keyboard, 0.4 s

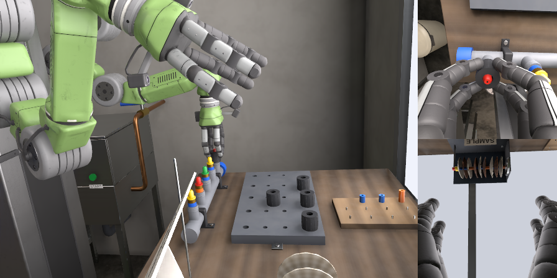R 43 41 433, 80 57 -17, 20 0 98, 126, tips 18 -74 147, 18 74 147, -18 74 147, -18 -74 147. L -14 325 1038, 0 100 0, -19 0 -98, 11, tips 19 14 146, 18 -13 146, -18 -13 146, -18 15 146. Base. Camera 409, -3 26 97, 99 10 0

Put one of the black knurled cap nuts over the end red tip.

L> s1 q24 z17 thumb -1 9 0 index 0 -9 0 middle 0 -9 0 ring 0 9 0
